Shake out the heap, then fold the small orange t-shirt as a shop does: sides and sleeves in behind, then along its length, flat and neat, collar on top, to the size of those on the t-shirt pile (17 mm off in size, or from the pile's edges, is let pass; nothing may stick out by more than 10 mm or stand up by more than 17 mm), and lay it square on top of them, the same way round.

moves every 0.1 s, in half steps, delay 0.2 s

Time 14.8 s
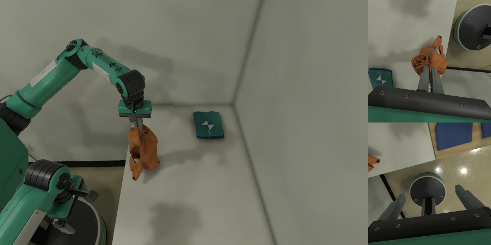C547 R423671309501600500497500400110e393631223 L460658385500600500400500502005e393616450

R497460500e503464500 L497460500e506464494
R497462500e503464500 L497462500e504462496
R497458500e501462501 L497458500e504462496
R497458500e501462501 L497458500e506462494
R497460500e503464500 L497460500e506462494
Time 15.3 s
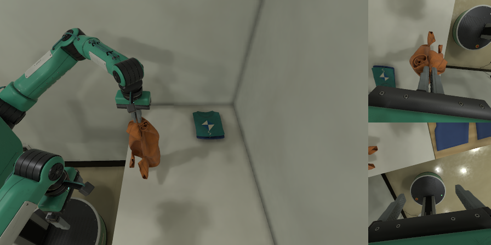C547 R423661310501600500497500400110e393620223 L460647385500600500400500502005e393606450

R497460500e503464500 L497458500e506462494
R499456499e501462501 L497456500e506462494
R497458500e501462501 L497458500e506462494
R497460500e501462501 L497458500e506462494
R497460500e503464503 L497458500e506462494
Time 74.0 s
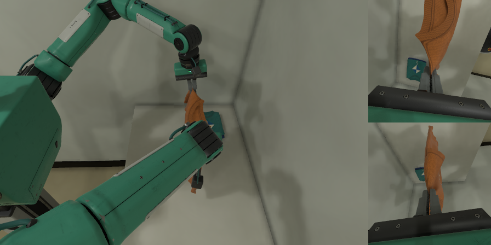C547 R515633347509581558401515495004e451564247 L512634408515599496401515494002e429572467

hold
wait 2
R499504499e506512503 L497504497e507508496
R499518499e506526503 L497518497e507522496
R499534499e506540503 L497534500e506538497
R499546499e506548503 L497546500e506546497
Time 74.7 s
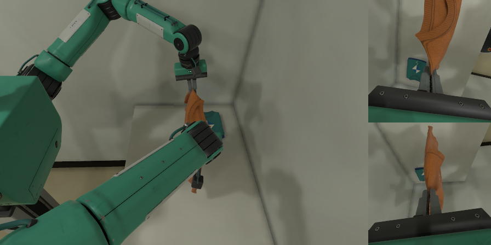C547 R515634347509581558401515495004e451566247 L512635408515599496401515494002e429574467

R497550500e507550502 L499548499e509548497
R496544498e507548502 L499542499e507544496
R496538498e504546502 L496538498e506542497
R494536497e504546502 L496536498e506544497
R496532498e503542503 L496532498e504540496
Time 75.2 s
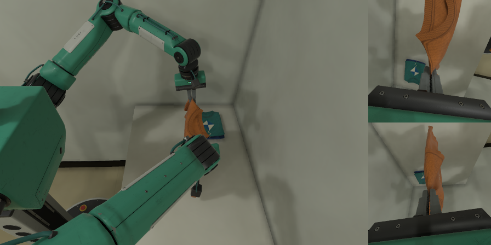C547 R516647347509581558401515495004e451578247 L512647408515599496401515494002e429586468

R499518499e501534504 L497518500e503530494
L499504499
hold
hold
L496500498
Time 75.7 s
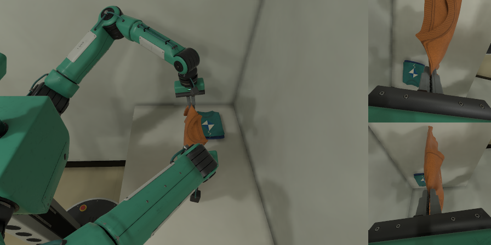C547 R516653347509581558401514495004e451584247 L512653408515599496401515494002e429592467

hold
hold
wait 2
R496498498
hold
hold
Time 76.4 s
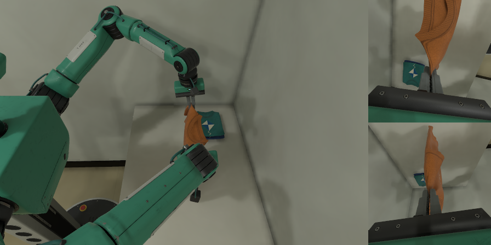C547 R516653347509581558401514495004e451584247 L512653408515599496401515494002e429592467

R513498493499500499500 L513498493
R530498485497500497500 L531496487500500497500
R544500480496502496500 L546498481500500494500
R553500480494502494500 L554498481502502493500
R558498486493502493500e528530515 L558496486502502493500e539506460
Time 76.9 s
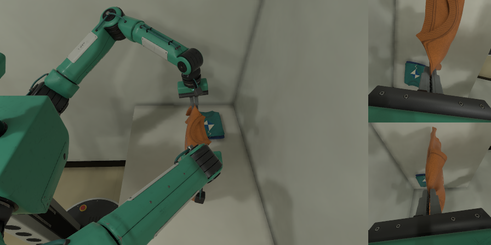C547 R522653345511582556401516495004e452586248 L518653406517599496402516494002e433593464

R561496491495502491500e529532522 L561496491500500492500e536506460
R562498496495502491500 L564496497500500492500e536512463
R564498503495500491500 L564496500500500492500e538518464
R561498506495500491500 L561496503500500492500e535518467
R556498504495502491500 L558498505500500492500e532518467
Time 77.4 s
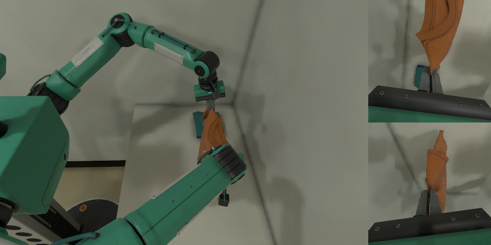C547 R539653343517584551403523495004e459591255 L536653404523597496403522495002e442595454

R554498501495502491500 L555496503500500492500
R551500501496502493500 L551498501502500493500
R540500501494502494500 L540500501502500493500
R527504499496502496500 L525504501500500494500
R508508500496502496500 L508506500
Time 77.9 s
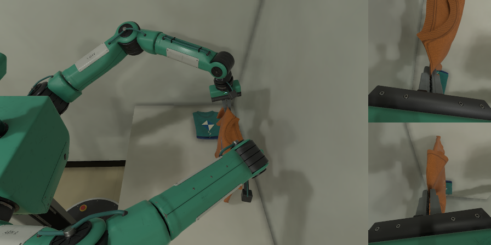C547 R554653344522586547404528495004e464597265 L551653405528596497404528495002e449599447

R496514498494502497500e508514506 L496514498
R490520498496502498500e510520499 L490520498
R489526497496502498500e510518499 L489524500
R482528498496502498500e504508499 L482528498
R473526498494502500500e499498496 L473526498
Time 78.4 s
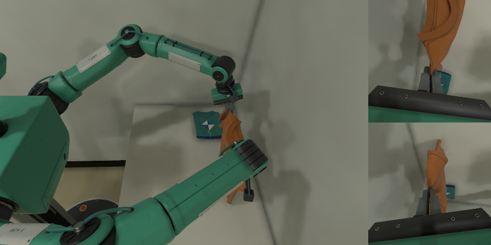C547 R554658344525587542405530495004e465599265 L551658405529596497404529495002e450601448

R460526496e495492491 L462526498
R452528493496502501500e495496483 L453528498e484498524
R451532495494502500500e498504477 L449532496e484498524
R453534495e498502483 L452536496e487502524
R451540495494500500500e496500487 L451540495e487508524
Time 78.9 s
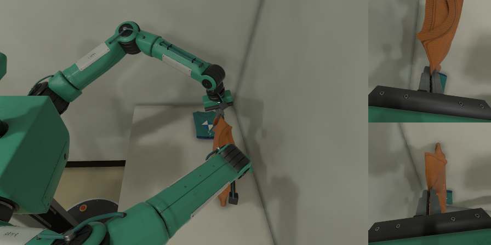C547 R545666343526589538405529495004e463596261 L542667405530595497405530495002e445600455

R449544496494502500500e499508484 L449544496e489520529
R446546496494502500500e502512482 L445544497e489530535
R444546496e505516482 L445546497
R444546496496502501500e505516485 L446546496
R444548493494502500500e506518486 L445548495
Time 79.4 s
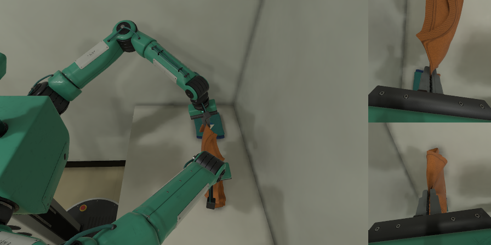C547 R531679343526590534405530495004e462596255 L528679404530595497405530495002e440604464

R445550495e506518489 L442550495e492536530
R444550496496500498500e507524487 L444550496499502499500e491544534
R444550496496502498500e510534482 L445552497e491532525
R444548496496502498500e512532489 L444548496500500497500
R442550495e512534489 L442550495e493526518
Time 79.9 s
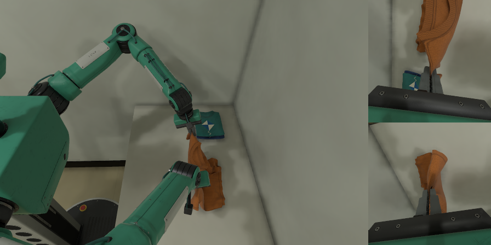C547 R517693342528591530405530495004e463601251 L513693404530595496405530495002e437610471

R444550493497500497500e512534489 L444550496500500497500e494546525
R445550495497500497500e514544486 L446550496500500497500e494546522
R445550497497500497500e514544492 L445550497500500497500
R444552496499502496500e513536499 L444550496502500496500
R445550495499502496500 L445550495502500496500e497540514
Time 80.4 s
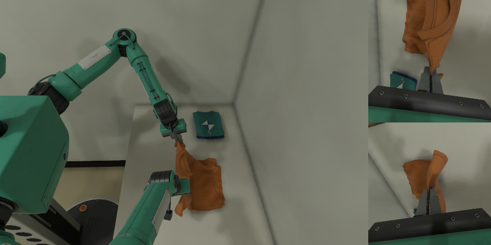C547 R502707341530591527406533495004e466610248 L499707403533594497406533495002e434619477

R442554495499500496500 L444552493499502496500e492558521
R444554496 L444552496499500496500e493552518
R445552497500500497500 L445552497502500496500
R445552495499500496500 L446550496502500496500
R446550493500500494500 L446550496499500496500
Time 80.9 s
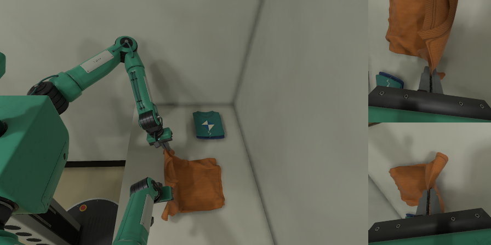C547 R487722340534590527407536495004e469620248 L484722402537593497407537495002e432631482

R446548496500500494500 L446548496499500496500e491550511
R448548497500500494500 L448546495500500494500e491562511
R449546496e503584489 L449546496500500494500e490560507
R451542495502500496500 L451544498500500494500
R452542493500500494500 L451540495500502494500
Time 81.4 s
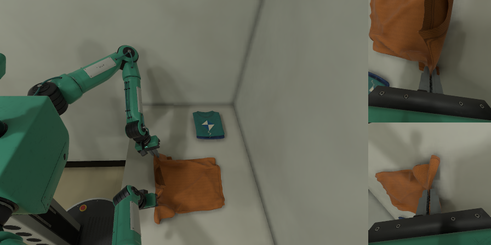C547 R473735339538589526409540495004e471638248 L470735401541591497409540495002e429645485

R452538496500500494500 L453536495500500494500
R453536498500500494500 L455534496500500494500e492544500
R455532496500500494500 L455532496500500494500e483552502
R455528496500500494500 L456528498500500494500e479548507
R460524496500500494500 L459524498500500494500
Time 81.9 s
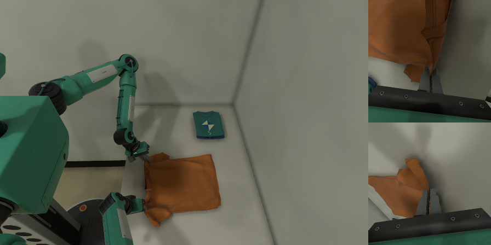C547 R461746339542587527411545495004e471654250 L458746401545589497411545495002e426657486

R465522495 L463520496502500496500
R469516496500500497500 L469516496
R473512498 L473512495
R477510500 L477508497
R482508498e501508510 L482506498e487518504
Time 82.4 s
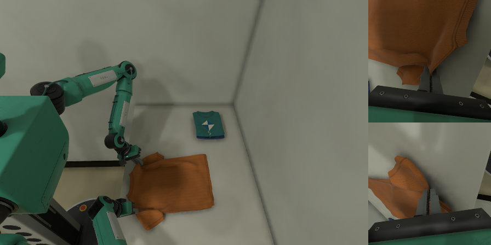C547 R452751338545585527412548495004e470664252 L449752400548588498412548495002e424665486

R487504498e507490519 L489504500e481518507
R492502497e511478523 L492502500e486514505
Re508482517 L496500498
hold
hold
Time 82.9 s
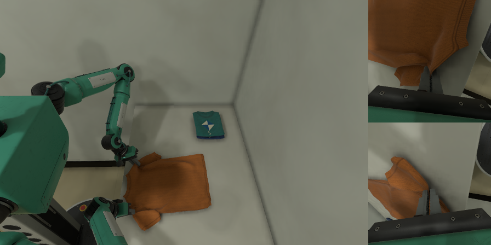C547 R449753338545585527412548495004e472663257 L446753400548588498412547495002e421669487

hold
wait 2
R500498500 L500500500
R503500500
L500500500
hold
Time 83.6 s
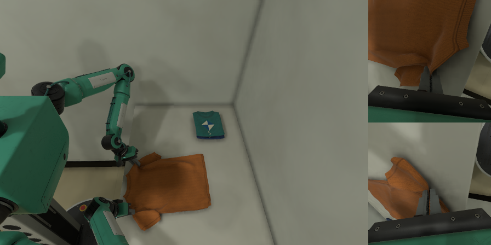C547 R449753338545585527412548495004e472663257 L446753400547588498412547495002e421668487

hold
R499498499500500500514 L499498499499500499516
hold
hold
hold
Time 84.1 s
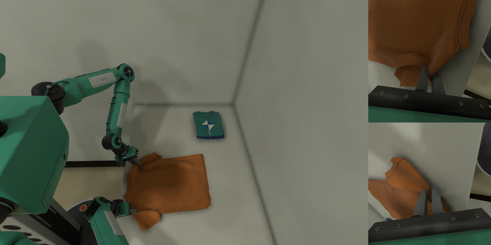C547 R450753338545585527412547495018e472662257 L446753400548588497412548495018e420668487

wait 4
R486490494498500507500e493504484 L489492497501500507500
R478480491497502514500e491504467 L482484498501500516500
R473470490495502521500e496482473 L479474498501500524500
R472462491492500524500 L477468500499500528500
R482448498490492521500 L483458500499494528500
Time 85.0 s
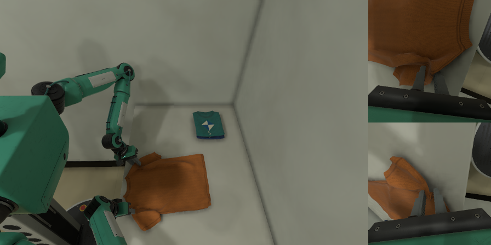C547 R447750337539589525409541495018e471662252 L444751400541591498409541495018e421665488

R489438505490482515500 L493450501499488525500
R495430515488476511500e514406523 L504442504501480524500
R498428521489472508500 L514434509501474521500
R498434524489472508500 L525432512501472518500
R498444524489472508500e501420533 L528434512501472518500
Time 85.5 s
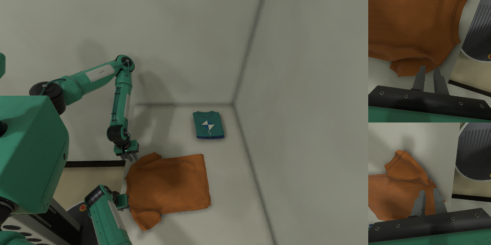C547 R444735339521596519406525479018e474640257 L443738401518598500403517484018e422653489

R500452523490470504500e498430532 L531442509500470514500
R500460523491468503500e497446528 L535450508500468508500
R500464523493468501500e497456525 L539454507500468506500
R500468523494470503500e495460524 L545456504500468503500
R500472523493470504500 L549460505499466501500
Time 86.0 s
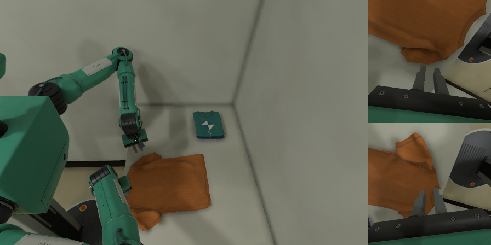C547 R444721346512598514415518451018e474623265 L452722404505600502410505457018e423645489

R498472524491470503500e500484514 L552462505499466501500e511480492
R498474524493470501500e497478528 L555464505499466501500e516480490
R498476524493468501500 L559466504500466500500e517486489
R499476525493468501500 L559470504500468500500e520490486
R499478525491470503500 L559476504499468501500e522490485
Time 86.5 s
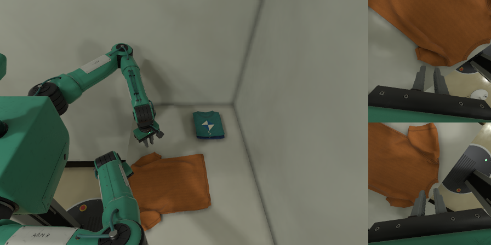C547 R444714352506599510432511427018e472615273 L466712406501600501428502431018e426640487

R499478528494470503500 L562480504499466501500
R499482528496470501500 L562486501500466500500
R501482530496468501500 L562488501500466500500
R501480533497468500500 L565488501500466497500
R499482534497468500500 L566490503500466497500
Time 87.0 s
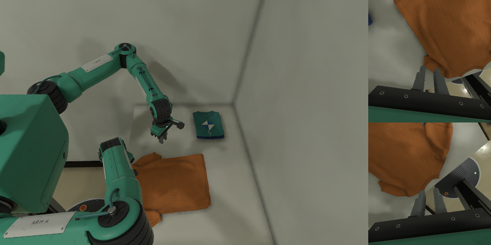C547 R444708361502600504456505410018e472612281 L484707408500600501453500412018e432638483

R498482535497468500500 L566490503501468499500e530496474
R499484537499468501500 L569492503501468499500e535492467
R502486537499470501500e497506528 L571492502500466497500
R502486534500472500500 L566492500500468497500
R501486533499474499500 L559492498501474499500
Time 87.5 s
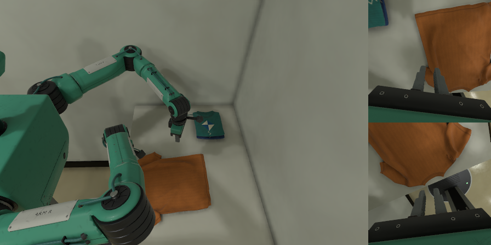C547 R445704371500600502485502401018e472614290 L503705409500600501483501401018e440637475

R497492525497478500500 L547498500500480500500
R498494518500484500500 L535498499499484499500
R498496510 L518498499500490497500
hold
R497498497500500500500 L497496497
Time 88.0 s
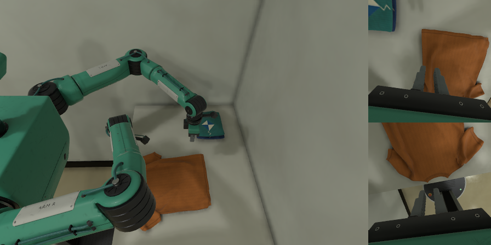C547 R445702378500600500505500400018e471614295 L516704409500600500505500400018e446638469

hold
hold
hold
B502501505
B508506519
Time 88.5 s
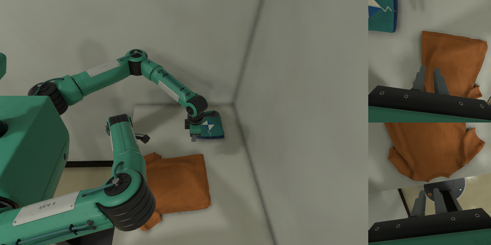C547 R445702378500600500505500400018e471614295 L517704409500600500505500400018e446638469

B516511536
B521514548
B522515550
B518513541
B510508524
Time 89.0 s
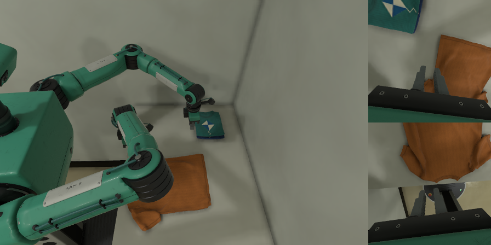C547 R448702397500600500519500402018e484614318 L514705437500600500519500402018e436638487

hold
hold
hold
hold
hold
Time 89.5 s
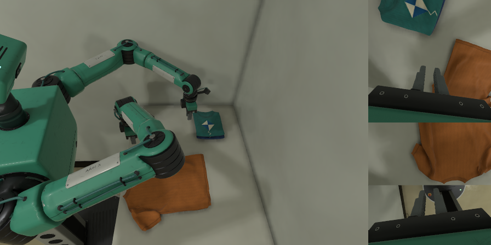C547 R447701401500600501523501403018e487614325 L512703444501600501523501403018e432638492

hold
hold
hold
hold
hold
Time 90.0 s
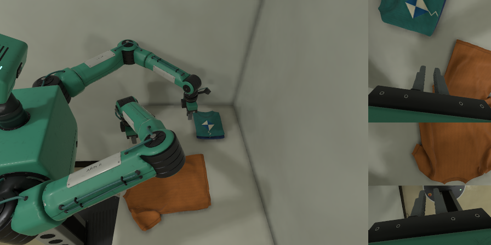C547 R447702402500600500523500403018e487614325 L512704445500600500523500403018e432638492

R499504499 L499502499
R499514499e501520499 L499514499e503518497
R497530497e501536499 L497530497e503536497
R497544497e501546499 L497544497e503546497
R500552497e501552501 L499550499e504550496
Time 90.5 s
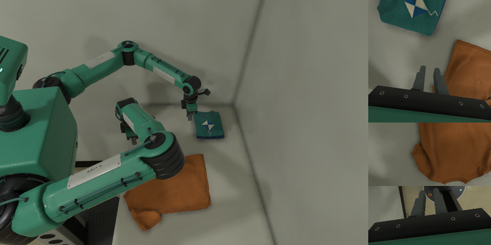C547 R447706402500600500523500403018e487618325 L512708445500600500523500403018e432641492

R500550497e503552500 L499550499e504552496
R499542499e503546500 L500542497e504546496
R497534497e501540499 L499532496e503538497
R497534497e501540499 L497532497e503540497
R497530497e500538497 L497530497e503538497
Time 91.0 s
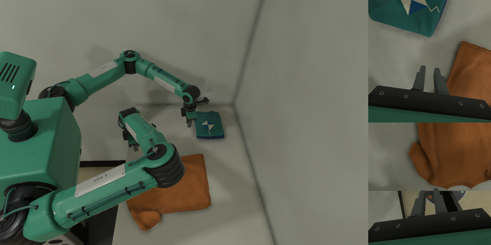C547 R447718402500600500523500403018e488630326 L512721445500600500523500403018e432653492

R499520499e500530497 L499520499e503530497
hold
hold
hold
hold
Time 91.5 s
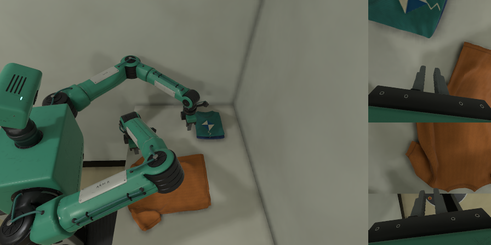C547 R447723402500600500523500403018e487635325 L512725445500600500523500403018e432659492

hold
R507508507500508500522 L510508485500502500514
R515520519499516499500 L520518469
R525530529499524499500 L534530454497504500500
R530538535497528500500 L542538446497506500500
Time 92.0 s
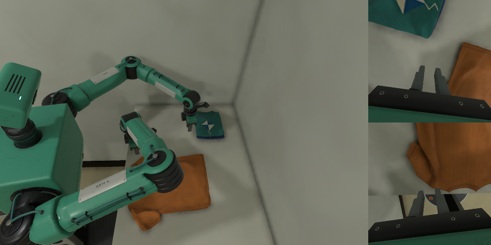C547 R449725405500600500517500401040e487637327 L514728442500600500522500402032e435660490

R532540539497530500500 L544542442499508499500
R532540539499532499500 L544540442499508499500e551522443
R532540539499532499500 L544540442496506498500
R532538539499530499500 L542538443496506498500
R525530529499524499500 L534532454
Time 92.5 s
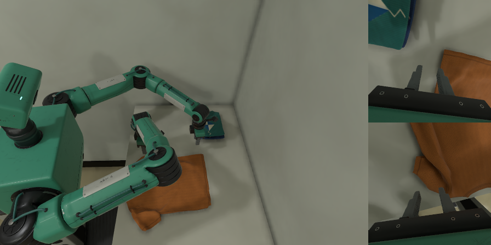C547 R458736415500600497488497401040e485645336 L526739427500600497516497401032e447667476

R515520519499516499500 L522520468500504497500
R505510509 L509508483
R501502501501502499500 L500500494
R499498499
hold
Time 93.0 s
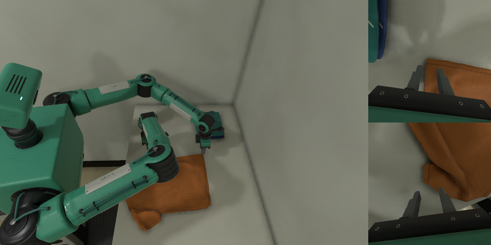C547 R462741421500600496475496403040e484650340 L532744420501600496513496401032e452671469

hold
R500506500 L499504499
R500516500 L496512498
R500528503 L494522500
R501534504 L494526500
R501538504 L493528498
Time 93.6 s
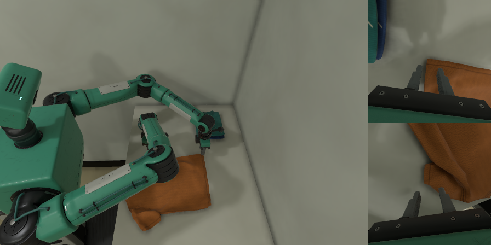C547 R463744421500600496475496403040e484652341 L532747420501600496513496401032e452672469

R501536504 L493526498
R501528501 L494520500e503508494
R500518500 L494512500500500500500
R499508499 L497504497
L497500497
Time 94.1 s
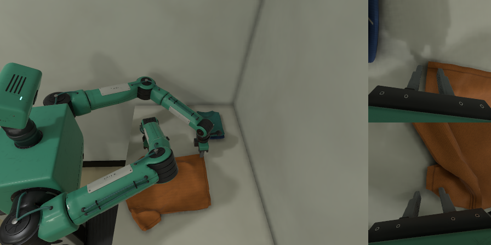C547 R463753422500600496475496403040e483658343 L530754421501600496513496401032e452675469

R499498499
hold
L499498499
R499500499 L499500499
R499502499 L499502499
R499502499 L497504497
R497502497 L497504497
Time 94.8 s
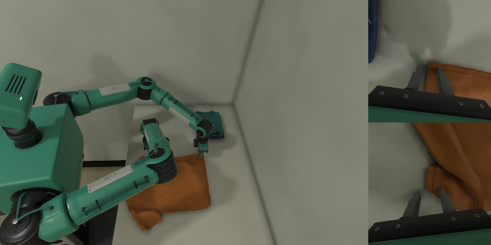C547 R463754423500600496475496403040e483658344 L530755421501600496513496401032e452675469

R497504497 L497502497
R500504497 L499502499
hold
hold
R497498497
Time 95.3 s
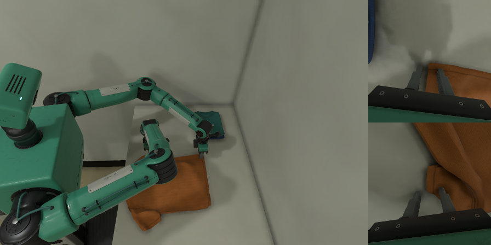C547 R463756422500600496475496403040e483659344 L530756421501600496513496401032e452676469

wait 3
R499500499 L500500497
R499502499 L500502497
R499504499 L497502497
R497504497 L497502497
L499502499
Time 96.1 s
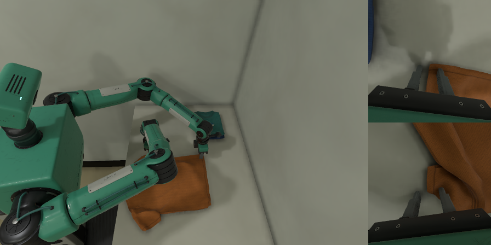C547 R463756422500600496475496403040e483659344 L530756421501600496513496401032e452676468

R499504499 L499502499
hold
L499504499
hold
hold
R499502499500500500460 L499502499501500501468
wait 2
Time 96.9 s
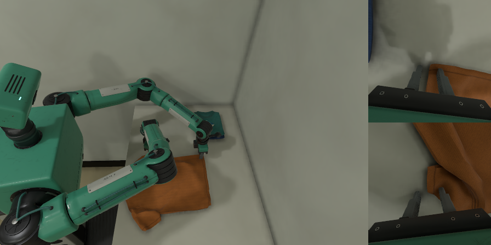C547 R463756422501600496475496403040e483660344 L530757421501600496513496401029e452677468

R500504497503502500500
hold
hold
R499502499
hold
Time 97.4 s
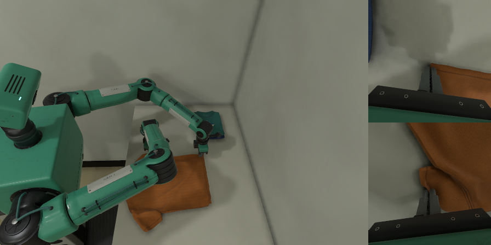C547 R463756422501600496474496403003e483659344 L530757420500600496513496401002e452677468

R499504499
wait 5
L497504500
hold
hold
hold
R497494497503496500500 L497498500503500500500
R497484497506494500500 L499492499506500500500
R494474497507492502500 L499484496508498500500
R493464496508490503500 L497478494508498500500
R492460494510488502500 L497474494508500500500
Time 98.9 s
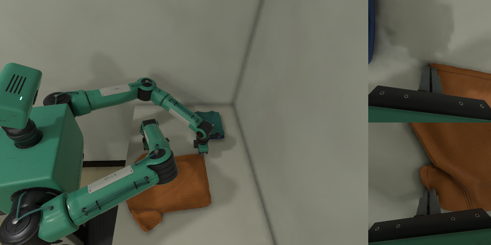C547 R463753423500600499478499402003e484658342 L530755421500600499513499401002e453675467

R490458493511486500500 L500476494511500500500
R487456490511482500500 L500478492511498500500
R486456486511480500500 L500478489511498500500
R486456483510480499500 L500478489511500500500
R488456481510480499500 L502480487511500500500
